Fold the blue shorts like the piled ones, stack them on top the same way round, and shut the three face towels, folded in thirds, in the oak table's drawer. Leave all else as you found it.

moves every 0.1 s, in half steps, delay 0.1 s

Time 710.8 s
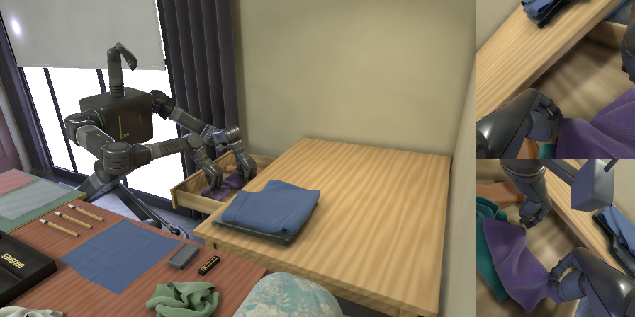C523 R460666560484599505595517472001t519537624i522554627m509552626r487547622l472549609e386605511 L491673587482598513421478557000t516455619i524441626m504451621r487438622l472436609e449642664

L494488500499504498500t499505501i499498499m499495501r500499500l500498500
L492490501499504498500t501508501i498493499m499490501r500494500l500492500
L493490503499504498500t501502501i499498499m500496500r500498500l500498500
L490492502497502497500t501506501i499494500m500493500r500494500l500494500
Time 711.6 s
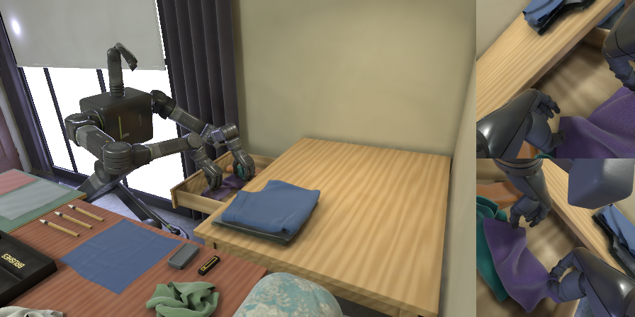C523 R460666560484599505595517472001t519537624i522554627m509552626r487547622l472549609e386605511 L489670587485598511422481560035t514478624i522428626m501429626r487429622l473426609e449642666

L492494501499502498500t501505500m502495499r500494500
Ll500496500
hold
L498498501
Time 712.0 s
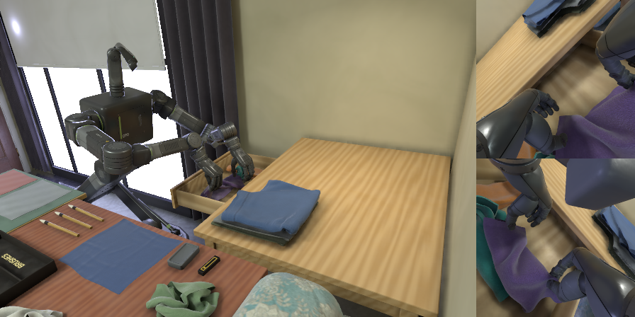C523 R460666560484599505595517472001t519537624i522554627m509552626r487547622l472549609e386605511 L488670587486598511423482561048t515485624i522422625m504422625r487421622l473419609e449642667

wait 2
L502502499499500498500t500499500m500501500r500501500
L503506497499498496500t500498500i499502500m500502500r500502500l500502500
L507512495496498495500t500494500i499503500m500501500
L506516493496498495500t500498500i500502500m500501500r500502500l500501500
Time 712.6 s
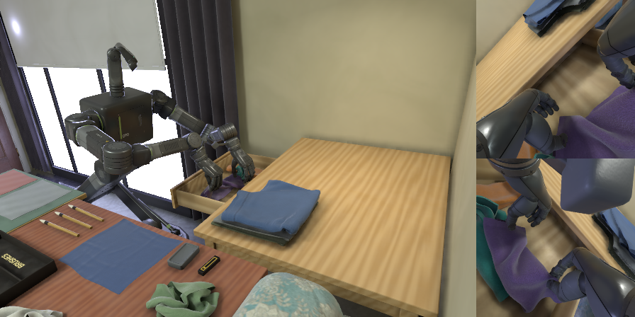C523 R460666560484599505595517472001t519537624i522554627m509552626r487547622l472549609e386605511 L489671587487599510422484561046t515484624i521423625m504423625r488422622l473420609e449643667

L507518495496498495500t500495500i500503500m500501500l500501500
L504518494496496495500t501489498i500506499m500504499r500502500l500502500
L501520497496496495500t500500501i500501500m500500501
L499520498m500501501
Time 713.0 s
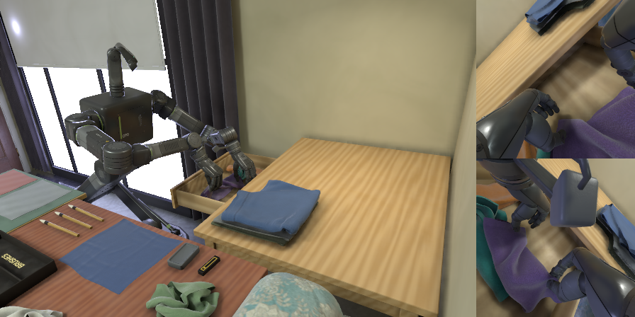C523 R460666560484599505595517472001t519537624i522554627m509552626r487547622l472549609e386605511 L490675586490599507421488560033t516475623i521428625m504425624r488424622l473422609e447644667

L500520500499500496500t499506501
L497520499499500498500
L497520499
L497514499
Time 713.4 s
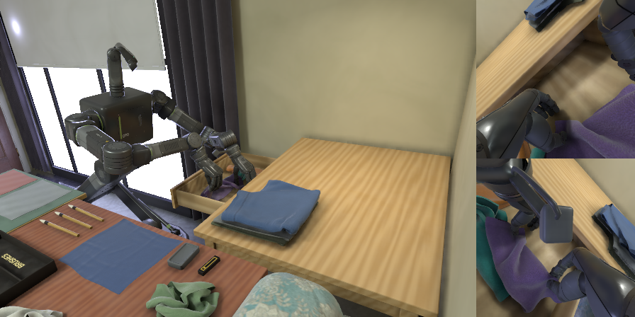C523 R460666560484599505595517472001t519537624i522554627m509552626r487547622l472549609e386605511 L490679586492599506420490559040t515481624i521426625m504425626r488425622l473423609e446646668

L498506501
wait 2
L496500501t500497500i500501500m500501500r500505500l500505500
L494500502501500502500t501489498i500505499m500504499r500506500l500507500
L495500504503500503500t500495500i500504500m500505500r500504500l500503500
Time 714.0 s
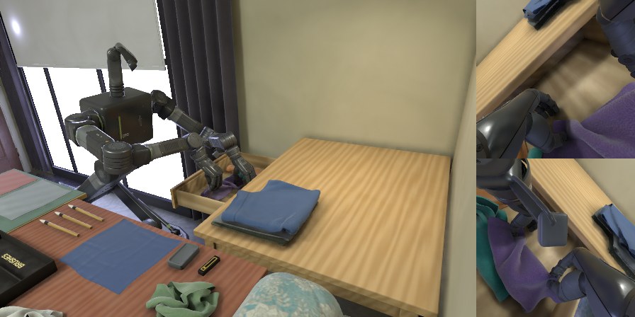C523 R460666560484599505595517472001t519537624i522554627m509552626r487547622l472549609e386605511 L490680586491599506420489559040t515481624i521426625m504426626r488426622l473424609e445647668

L495500504t501490498i500505499m500504499r500504500l500503500
L494498502503500503500t499502501i500500501m500501500
L494498502501500504500t499499501i500503501m500505500r500504500l500505500
L494498502502500506500t499500501
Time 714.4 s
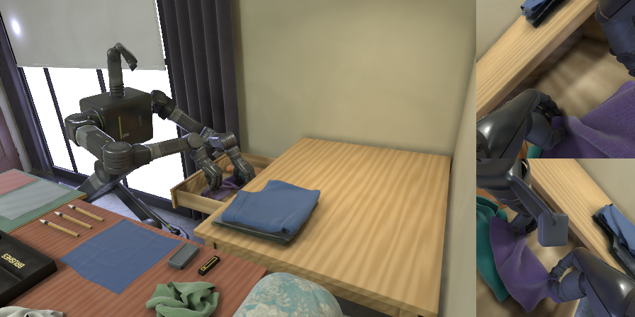C523 R460666560484599505595517472001t519537624i522554627m509552626r487547622l472549609e386605511 L490681587489599508420487559026t516472623i521431625m504430625r488432622l473429609e445647668

L494498502504500505500t500497500i500506500m500505500r500505500l500505500
L494498502505500507500t500496500i500506500m500504500
L494500502507500506500t500493498i500505498m500502499r500505500l500505500
L494500502508500510500t502477492i499513496m500507498r500504500l500505500
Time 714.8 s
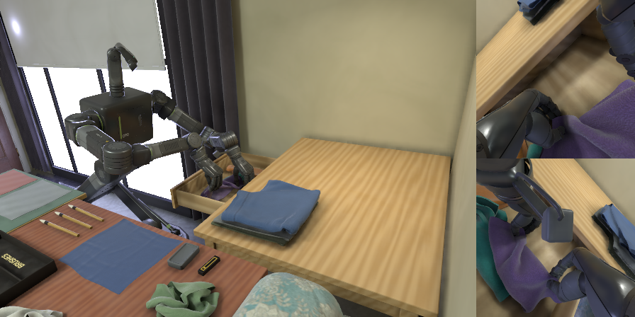C523 R460666560484599505595517472001t519537624i522554627m509552626r487547622l472549609e386605511 L489680587485598511421482559017t515469624i521437626m504437625r488438622l473435609e446646667

L494498502509500512500t504464483i499520492m501511496r500504500
L498496501506500510500t505466482i499519492m501511496
L498498501i499519492m501509497r500503500l500502500
Lt505470482i500521491r500503500l500503500
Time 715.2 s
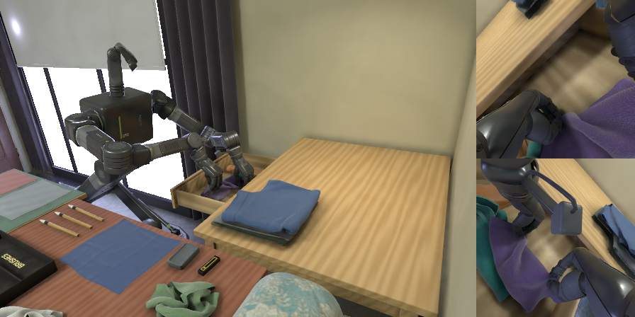C523 R460666560484599505595517472001t519537624i522554627m509552626r487547622l472549609e386605511 L488681588479597515422474557000t516457621i520442624m504443623r488442622l473440609e447645664

Lt506470482i502522491m500509497r500503500l500503500
Lt506469482m500509496r500503500l500503500
Li503523490m500510496
Lt506468481i502524490r500502500l500502500
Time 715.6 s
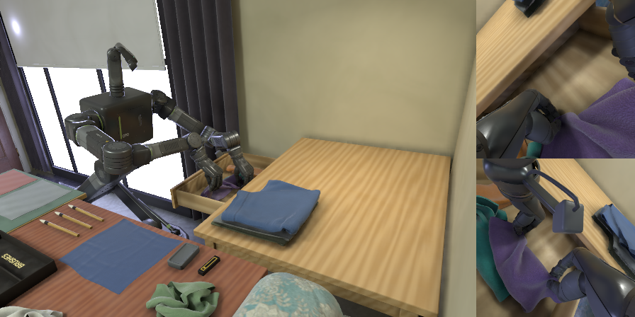C523 R460666560484599505595517472001t519537624i522554627m509552626r487547622l472549609e386605511 L488681588478596516423473557000t515457621i518441625m504444624r488445622l473443609e447645664

L498494501499498498500m501511496l500502500
L497488503499496498500i500525489r500502500l500502500
R496496501 L498482505499494496500t505467480i499525489l500502500
R496496501500498500500 L497474508498490494500m501510495r500502499
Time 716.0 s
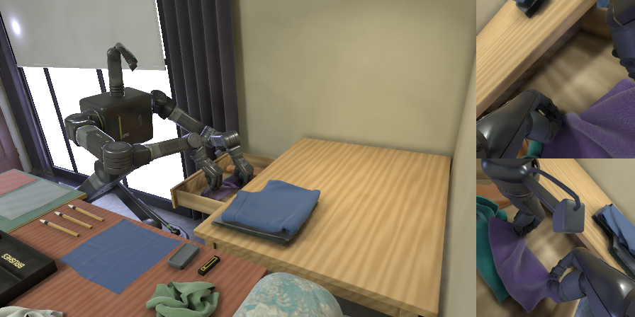C523 R460666560484599505595517472001t519537624i522554627m509552626r487547622l472549609e386605511 L488680588479597515422474557000t516457621i521442625m504445624r488448622l473446609e447645664

L497472510496488495500t505466480
R496496500500498500500 L496472512496488495500i499526489m501511495r500501500l500501500
R496494500500498500500 L496474512498488494500i499526488
R496494501500496500500 L496476512497486493500t505465479r500501500l500501500
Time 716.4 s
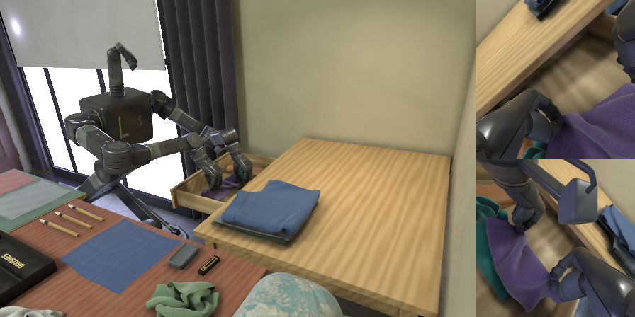C523 R459665560484599505595517473001t519537624i522554627m509552626r487547622l472549609e385605511 L488675590481598511417478551000t516457622i520442626m505445625r488449622l473447610e447645667

L496476517497484493500i499527487m500512494l500501500
R496496501500496500500 L496478519498484494500t505464478r500501500
R496496501 L495478521498484494500l500501500
R496496501500496500500 L493482522498484494500r500501500
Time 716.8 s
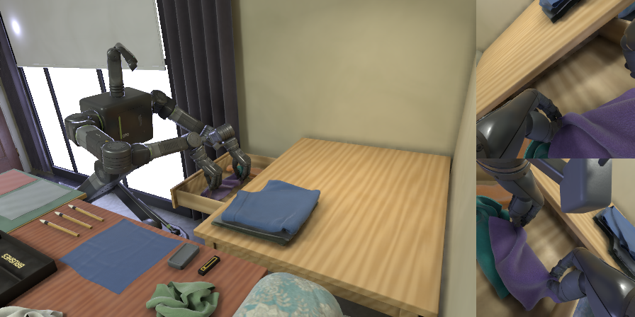C523 R459665561483599504595517475001t519537624i522554627m509552626r487547622l472549609e385605511 L488671592484598508412483543000t516457622i521442626m506445625r488450622l473448610e447645669

R496496501500496500500 L494482524497484493500
R494494502500496500500 L496484527497484493500e499498524
L495484526498486494500
R496496501500498500500 L494490524499488496500
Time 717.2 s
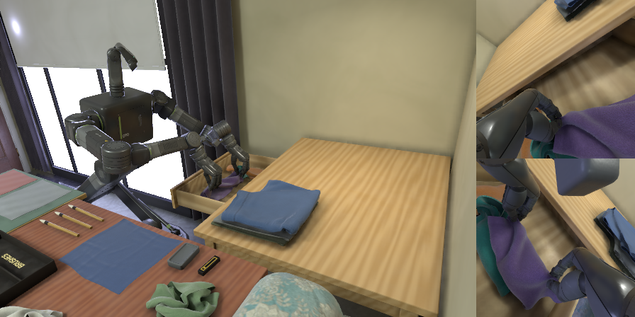C523 R459664561483599504596517478001t519537624i522554627m509552626r487547622l472549609e385604510 L487668597488599504407487534000t516457622i521442626m506445625r488451622l473449610e446646673

L495492515499492498500
hold
R497498499
hold
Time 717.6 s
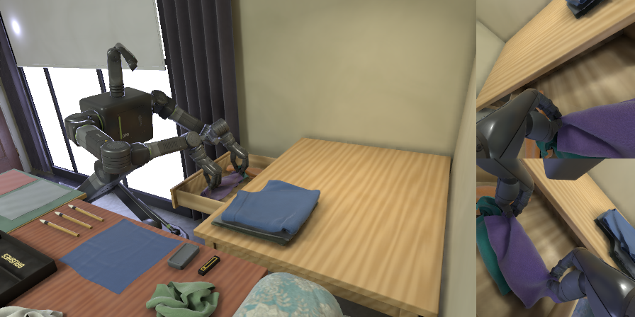C523 R458664561483599504596517479001t519537624i522554627m509552626r487547622l472549609e385604510 L487667600489599503405489528000t516457622i521442626m506445625r488451622l473449610e445645676

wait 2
R494492502 L496496501
R492486507
R487476511 L494494502499502498500
R484474515 L493492503
